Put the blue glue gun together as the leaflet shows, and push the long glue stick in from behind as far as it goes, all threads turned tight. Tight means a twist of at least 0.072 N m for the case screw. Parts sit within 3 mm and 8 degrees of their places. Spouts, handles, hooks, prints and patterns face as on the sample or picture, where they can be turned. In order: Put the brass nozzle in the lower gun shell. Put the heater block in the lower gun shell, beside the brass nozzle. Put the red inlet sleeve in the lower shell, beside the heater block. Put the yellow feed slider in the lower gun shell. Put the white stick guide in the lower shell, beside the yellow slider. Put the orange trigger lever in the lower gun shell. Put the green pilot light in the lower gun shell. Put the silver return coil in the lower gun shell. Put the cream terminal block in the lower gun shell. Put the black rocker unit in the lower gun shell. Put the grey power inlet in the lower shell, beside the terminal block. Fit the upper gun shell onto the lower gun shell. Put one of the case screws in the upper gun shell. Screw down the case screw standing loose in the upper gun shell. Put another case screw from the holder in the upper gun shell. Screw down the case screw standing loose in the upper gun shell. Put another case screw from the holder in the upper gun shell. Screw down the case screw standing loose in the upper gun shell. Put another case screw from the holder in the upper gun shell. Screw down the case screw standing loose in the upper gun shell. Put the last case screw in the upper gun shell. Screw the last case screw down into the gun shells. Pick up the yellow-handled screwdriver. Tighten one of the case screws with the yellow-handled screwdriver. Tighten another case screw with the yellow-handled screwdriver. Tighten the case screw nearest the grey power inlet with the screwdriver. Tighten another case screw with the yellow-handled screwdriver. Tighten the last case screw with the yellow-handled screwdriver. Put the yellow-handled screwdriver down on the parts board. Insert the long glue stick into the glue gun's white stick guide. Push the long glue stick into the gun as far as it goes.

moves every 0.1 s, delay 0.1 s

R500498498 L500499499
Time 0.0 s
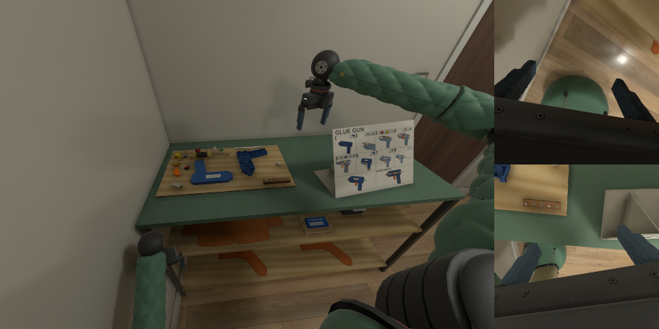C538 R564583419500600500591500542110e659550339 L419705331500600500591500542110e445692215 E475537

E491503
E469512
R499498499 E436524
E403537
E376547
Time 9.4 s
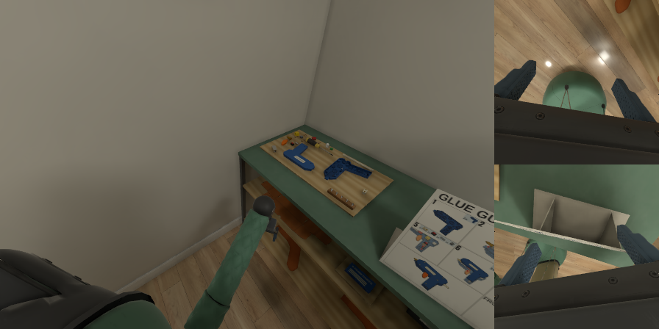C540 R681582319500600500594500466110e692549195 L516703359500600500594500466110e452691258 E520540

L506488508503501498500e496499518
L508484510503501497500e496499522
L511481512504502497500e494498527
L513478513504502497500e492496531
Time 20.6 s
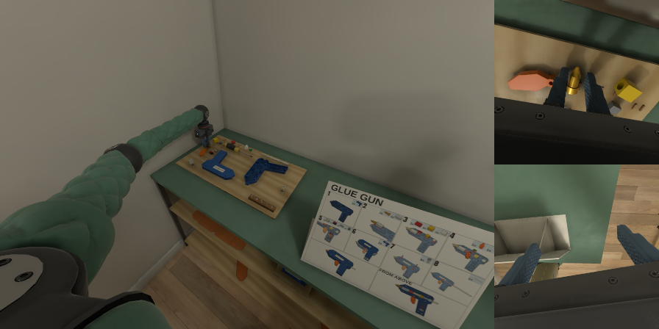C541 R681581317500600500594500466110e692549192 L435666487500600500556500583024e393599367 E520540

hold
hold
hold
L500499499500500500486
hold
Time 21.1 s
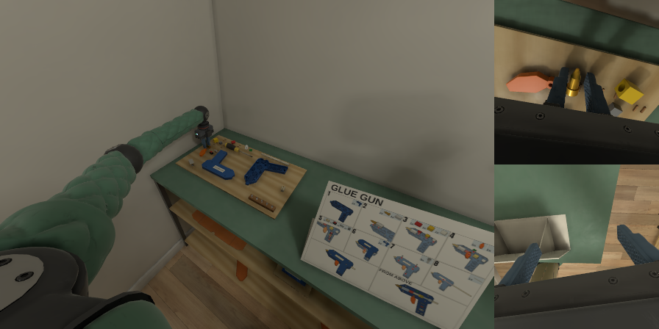C541 R681581317500600500594500466110e692549192 L435667487500600500556500583024e393599367 E520540

hold
hold
hold
L499498499500500500496
L499498499500500500505
hold
L499499499
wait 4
L498498498
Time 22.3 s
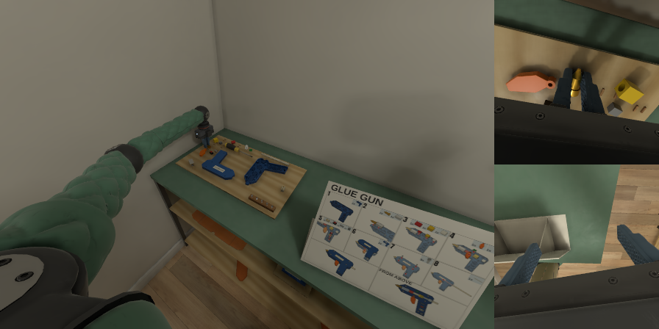C541 R681581317500600500594500466110e692549192 L435667487500600500556500583014e393599367 E520540

hold
hold
hold
L499488499
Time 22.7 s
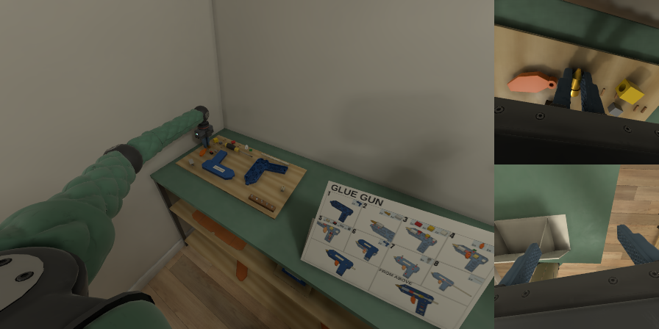C541 R681581317500600500594500466110e692549192 L435667487500600500556500583014e393599367 E520540

L500476499
L501468497e502487505
L502469494500502500500
L503477492500509499500
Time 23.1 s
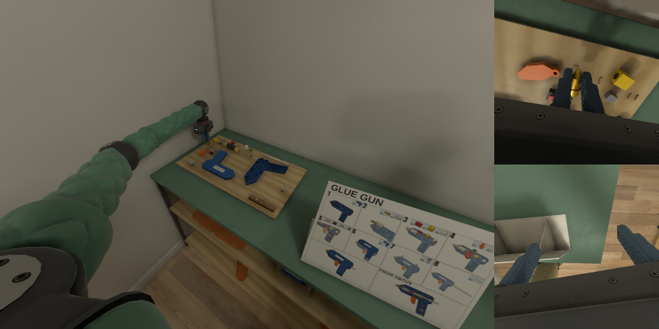C541 R681581317500600500594500466110e692549192 L436657486499600500557500582014e391596367 E520540

L505489491500515499500
L506495491500518500500
L508497490500519500500
L508498489500519500500
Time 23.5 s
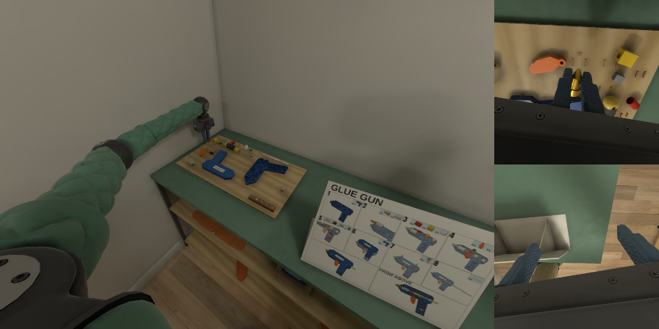C541 R681581317500600500594500466110e693549192 L438653483500600500573500568014e387594366 E520540

L508499488500519500500
L508499487499519500500
L508499487499519500500
L507499487500518499500e502500502
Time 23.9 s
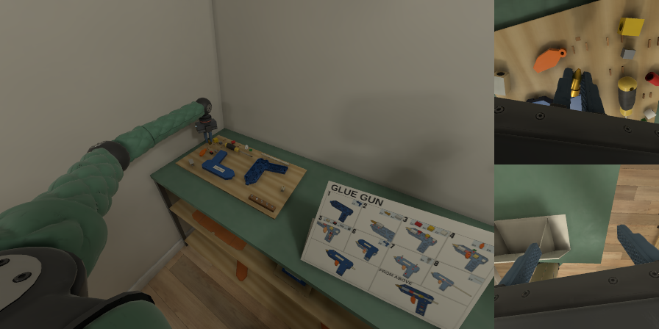C541 R681581317500600500594500466110e692549192 L442653478500600500589500545014e384595365 E520540

L508499487500518499500e501499501
L508499488500519499500e503500502
L509499488500519500500
L508499488500519500500
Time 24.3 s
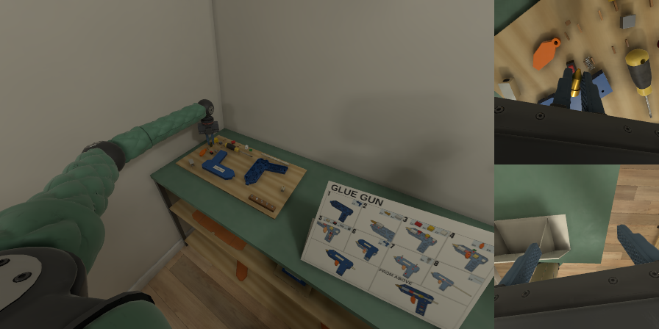C541 R681581317500600500594500466110e693549192 L446653473500600500598500518014e381594364 E520540

L508498488500519500500
L507498488500518500500
L508499488500518500500
L508499487499519499500
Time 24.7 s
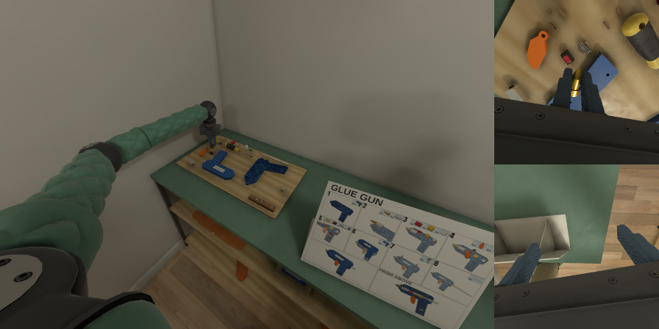C541 R681581317500600500594500466110e692549192 L450653468500600500600500491014e379594362 E520540

L508499487499519499500
L508498488500518500500
L508499488500518500500
L508499488500518500500e504498503
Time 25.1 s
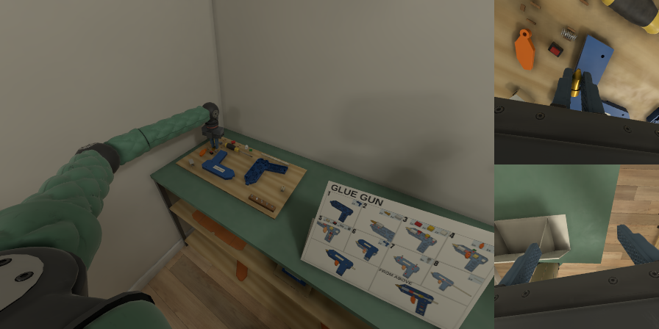C541 R681581317500600500594500466110e693549193 L454653463500600500593500464014e378594361 E520540

L508499488500519500500
L508498488500519500500
L507499487500518500500
L508499488500518499500
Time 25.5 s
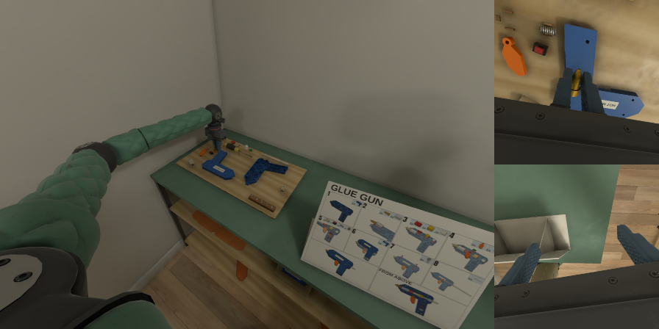C541 R681581317500600500594500466110e692549193 L458653458500600500579500439014e376593361 E520540

L508498488500519499500
L508499488500519500500
L508499488500518500500
L509499488500519500500
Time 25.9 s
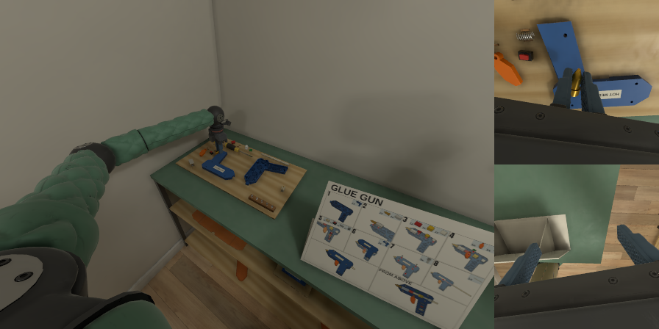C541 R681581317500600500594500466110e693549193 L461653453500600500560500420014e375593360 E520540

L508498488500519500500
L507498488500518500500
L508499487500519500500e504498503
L508499487499519500500
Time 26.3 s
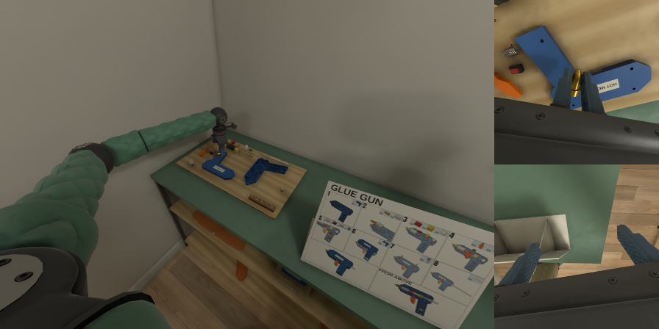C541 R681581317500600500594500466110e692549193 L465653448500600500535500406014e374593360 E520540

L508498488499518500500
L507500488500518499500
L507500488500519499500
L507499488500518500500
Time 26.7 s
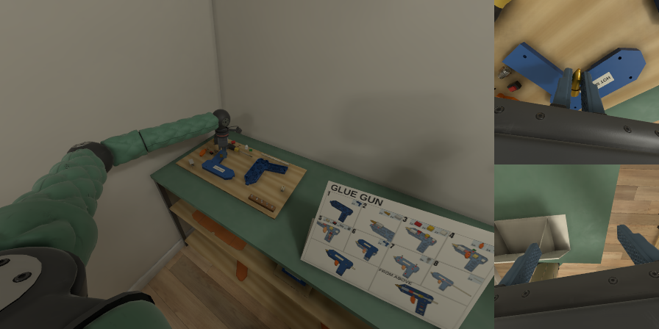C541 R681582317500600500594500466110e692549193 L469653443500600500508500400014e374592360 E520540

L508498488500518500500
L508498488500518500500
L508499488500518500500
L508499488500519500500
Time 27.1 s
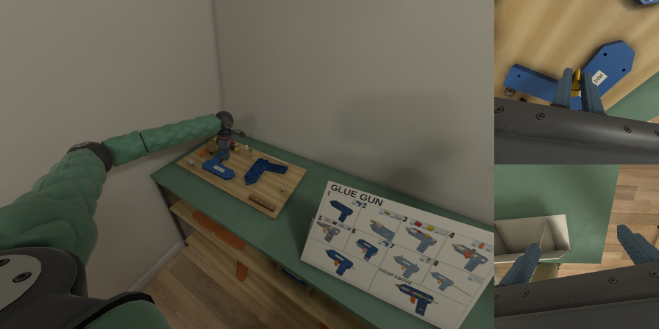C541 R681581317500600500594500466110e692549193 L473653439500600500481500402014e374592360 E520540

L508499488500519500500
L507499488500518500500
L507499488500518499500e505498504
L508499488500519499500
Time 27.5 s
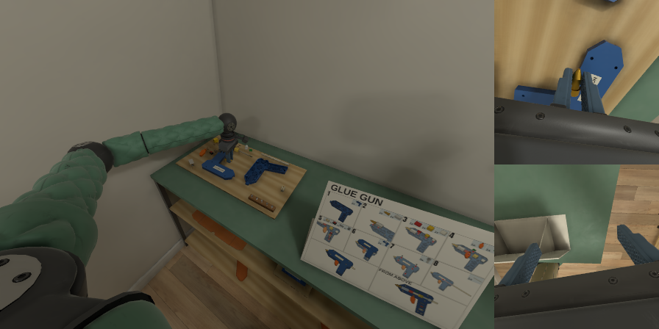C541 R681582317500600500594500466110e692549193 L477653434500600500454500411014e374592360 E520540

L508498488500519500500
L508498488500519500500
L508498488500518500500
L508499488500518500500
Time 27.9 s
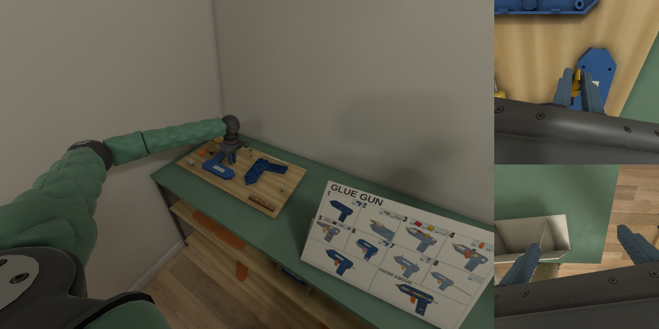C541 R681581317500600500594500466110e692549193 L481653429500600500431500428014e374591361 E520540

L508499488500519500500
L508499488500519499500
L508499488500518499500
L507499487500519500500
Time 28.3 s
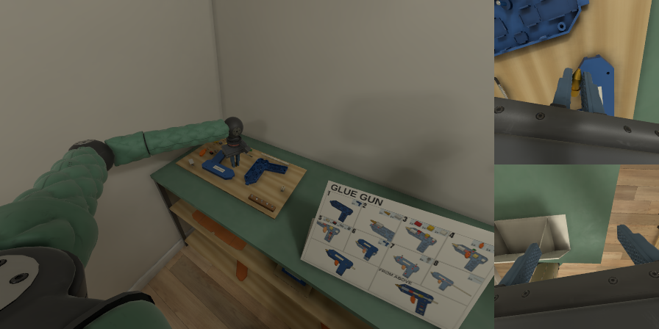C541 R681581317500600500594500466110e692549193 L485653424500600500414500449014e375591361 E520540

L507499488500519500500
L508499488500519500500
L508499488500518500500
L508498488500518500500e508499505
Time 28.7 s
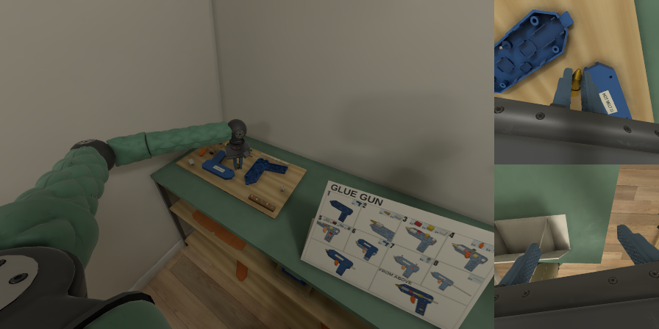C541 R681581317500600500594500466110e692549193 L489653419500600500403500475014e376591362 E520540

L508498488500519500500e508498505
L508499488500519500500
L508499488500518500500
L508499488500518499500
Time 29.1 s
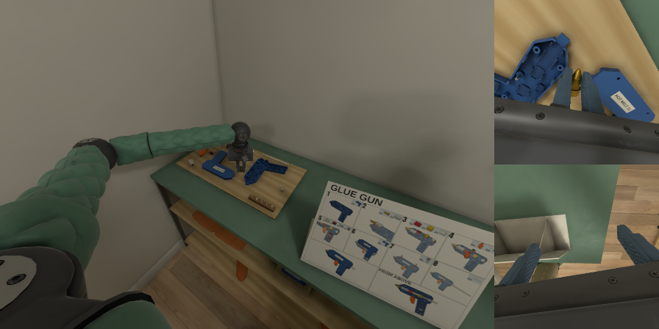C541 R681582317500600500594500466110e692549193 L492654414499600500400499503014e377590363 E520540

L508498488500519499500
L508499488500519500500
L507499488500518500500
L507501489500517500500
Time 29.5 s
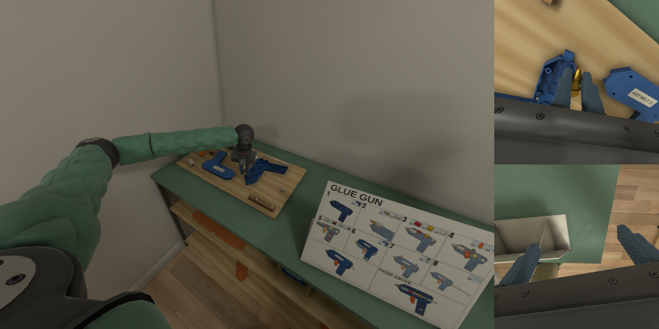C541 R681582317500600500594500466110e692549193 L496654409500600500405500531014e378590363 E520540

L505504491500515500500
L503511493500510500500
L501516496
L500514499
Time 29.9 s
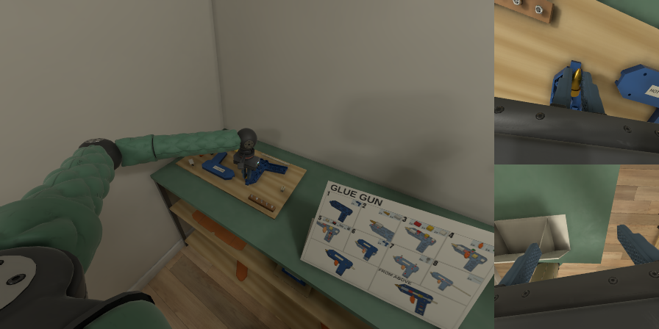C541 R681582318500600500594500466110e692549193 L499657406500600500412500548014e379591364 E520540

L499508500
L499503499
hold
hold
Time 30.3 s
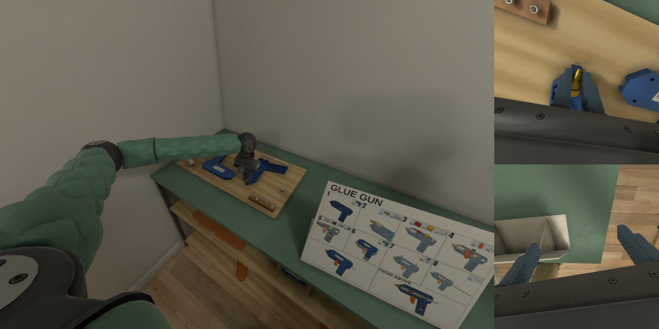C541 R681582317500600500594500466110e692549193 L499661406500600500412500547014e380593363 E520540

L499500499
L499503499500499500500
L499504500
L499504500500499500500
L499504500500499500500
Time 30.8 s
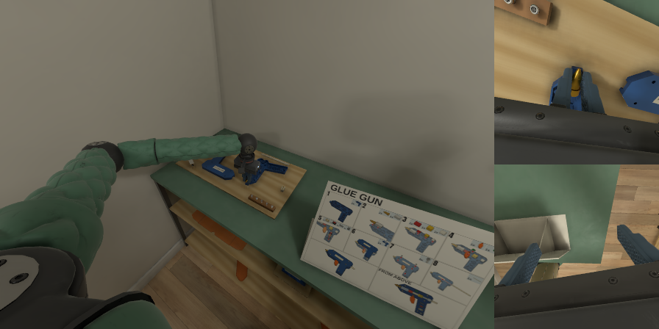C541 R681582318500600500594500466110e692549193 L499662406500600500412500547014e380594364 E520540

L499505499
L499505499
L499504500
L499502500
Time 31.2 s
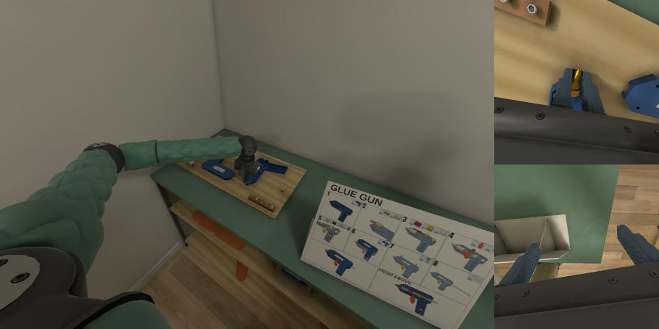C541 R681582317500600500594500466110e692549193 L499665406499600500411500546014e381595363 E520540

hold
hold
L499499500500500499510
L499499500500500499507
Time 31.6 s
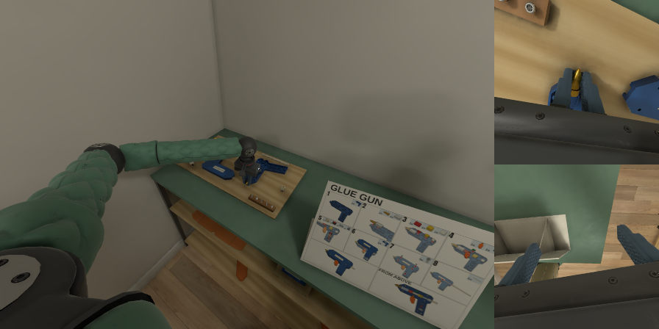C541 R681582317500600500594500466110e692549193 L499666406499600500411500546014e381595363 E520540

hold
hold
hold
hold
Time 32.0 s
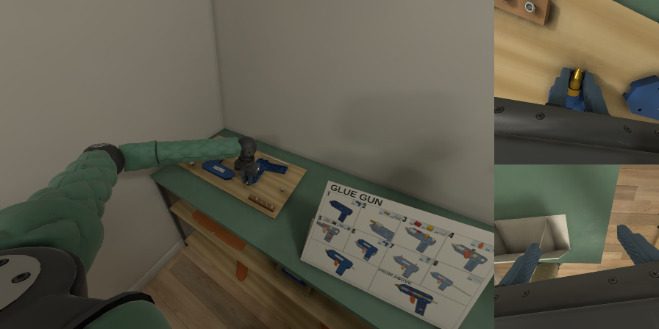C541 R681582318500600500594500466110e692549193 L499666406500600500411500546021e381595363 E520540

L499488499e503494504
L497478500500499500500
L491470504500497500500
L483470507500495500504
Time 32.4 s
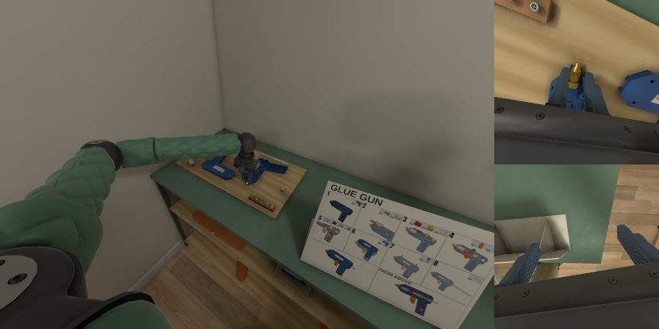C541 R681582317500600500594500466110e692549193 L498660406500600500411500545021e380592364 E520540

L469479514500490500500
L458493519500485500507
L452500523500483500500
L453500523500484500503
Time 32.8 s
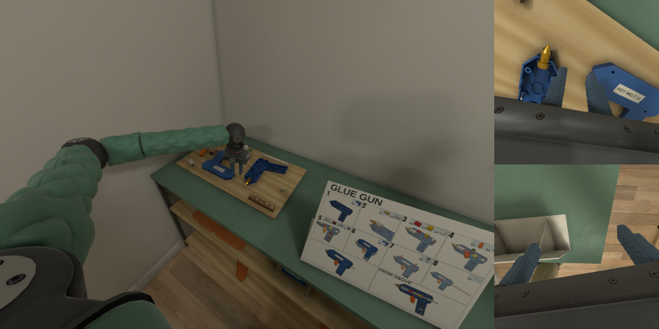C541 R681581318500600500594500466110e692549193 L485653413500600500404500529028e372588360 E520540

L452500524500484500500e480492488
L453500523500484500503
L453500523500484500500
L452500523500483500503
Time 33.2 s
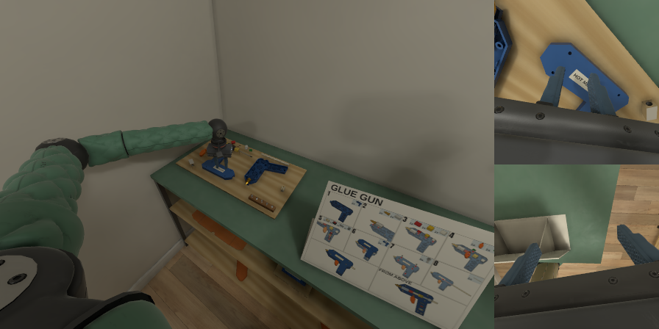C541 R681581317500600500594500466110e693549193 L465654423500600500400500506034e362585354 E520540

L451500523500483500500
L453501522500484500503
L452500524500484500500
L453500523501484500503e493495495
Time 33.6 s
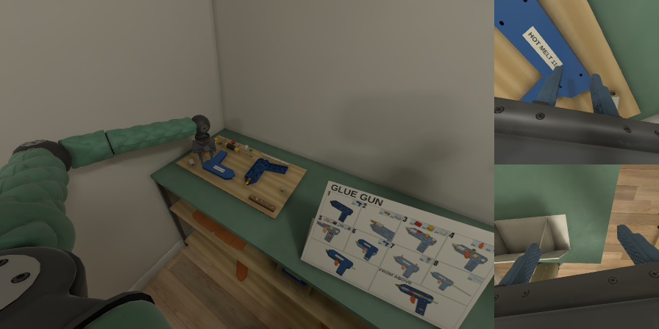C541 R681581318500600500594500466110e693549193 L445654433500600499402500481040e354583348 E520540

L454500523501484501500
L456500521500485501500
L466499516500488500500
L476499511500491500500
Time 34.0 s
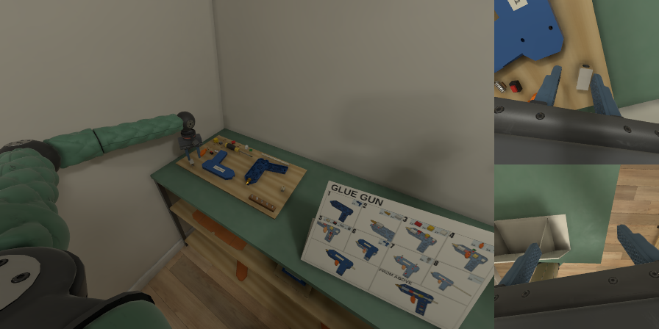C541 R682581318500600500594500466110e693549193 L426655443500600499409500459043e350580344 E520540

L487499505
hold
L500498499501500500500
hold
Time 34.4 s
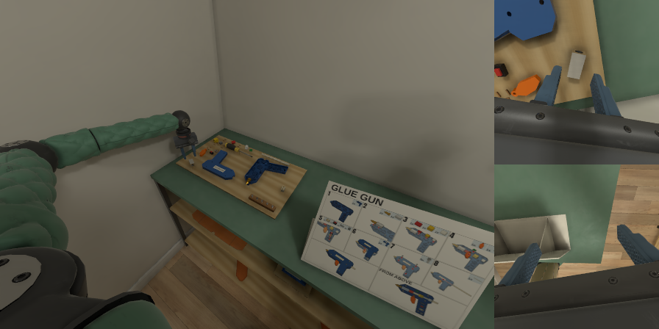C541 R682581318500600500594500466110e693549193 L421655445500600499411500454043e349580343 E520540

hold
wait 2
L500499500
hold
hold
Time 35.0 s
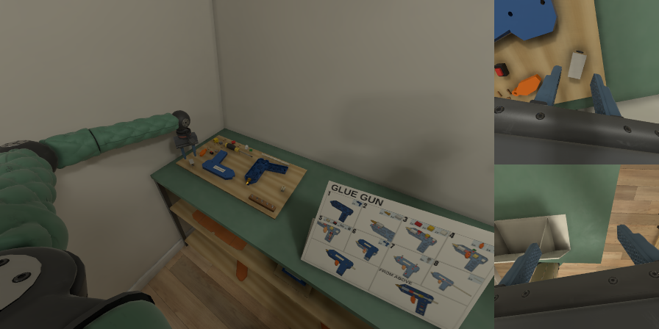C541 R682581318500600500594500466110e693549193 L422655445500600500411500454043e349580343 E520540

hold
L500507499500500500489
L500515499500500500488
L500520499
L500518500
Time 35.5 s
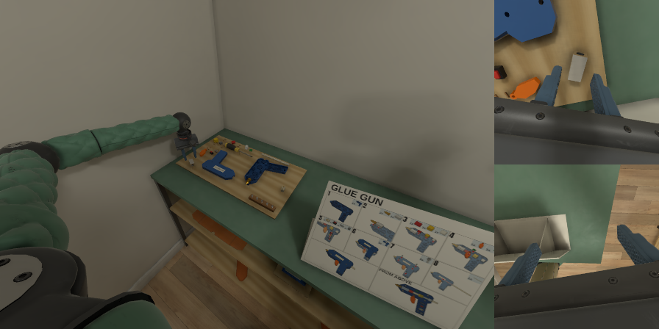C541 R682581318500600500594500466110e693549193 L422658445500600500411500454033e349581343 E520540

L500514499
L500509498
L500504499
hold
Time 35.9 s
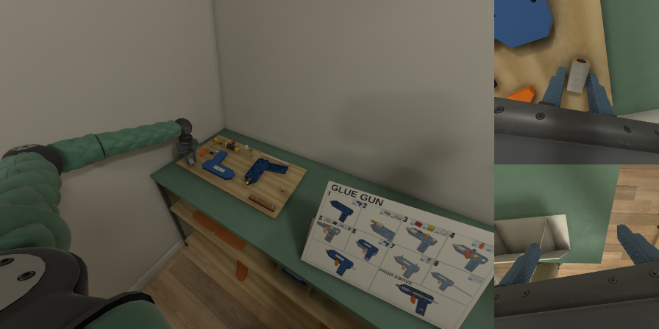C541 R681581318500600500594500466110e693549193 L422665445500600500411500454031e350584343 E520540

hold
L499498499
hold
hold
L500499499500500500486
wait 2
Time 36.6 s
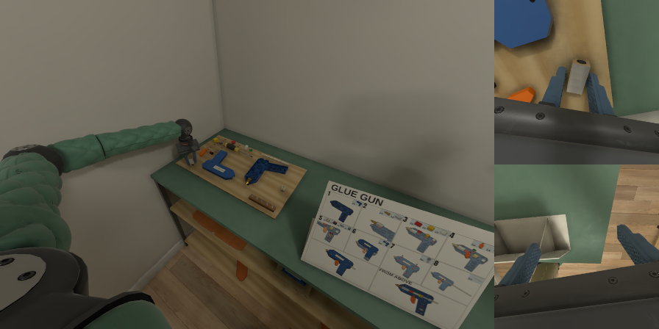C541 R682581318500600500594500466110e693549193 L422666445500600500411500454031e351584344 E520540

L499498499
hold
L499498499500500500494
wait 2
L500488499e504496505
L502476499
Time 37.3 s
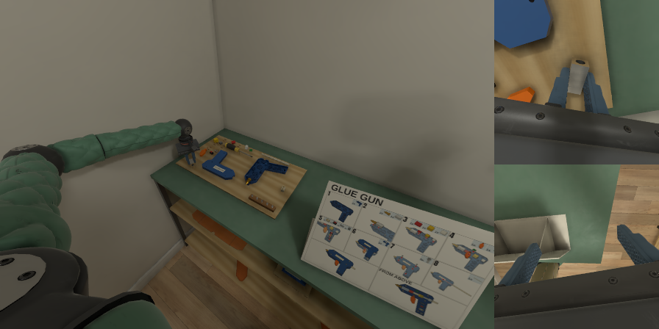C541 R681581318500600500594500466110e693549193 L422665445500600500411500454021e350584344 E520540

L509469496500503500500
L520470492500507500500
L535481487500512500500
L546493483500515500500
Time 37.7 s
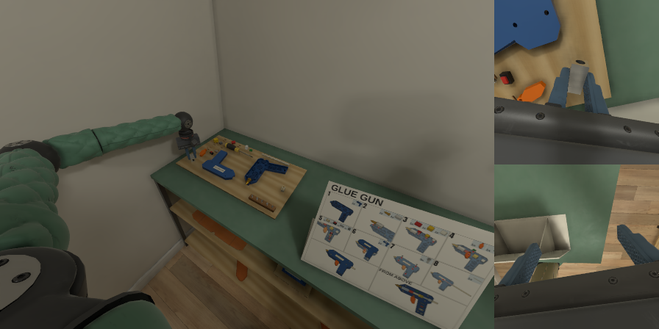C541 R682581318500600500594500466110e693549193 L426655444500600500409500458021e350580344 E520540

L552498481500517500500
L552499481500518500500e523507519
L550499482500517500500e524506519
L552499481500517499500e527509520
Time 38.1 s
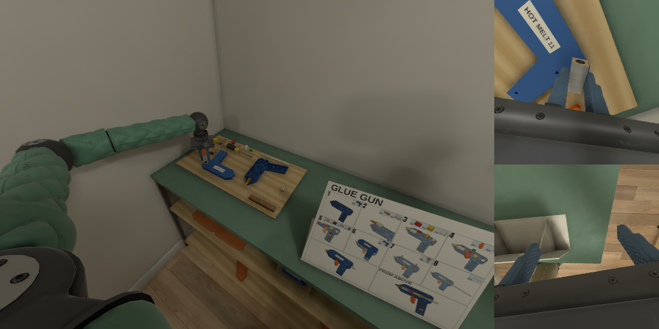C541 R681582318500600500594500466110e693549193 L447653437499600500402500481022e356582349 E520540

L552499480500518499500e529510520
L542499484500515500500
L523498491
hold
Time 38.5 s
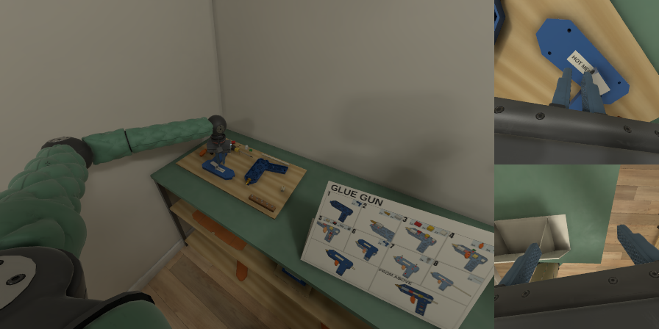C541 R681582317500600500594500466110e693549193 L468653429500600500400500506015e365585356 E520540

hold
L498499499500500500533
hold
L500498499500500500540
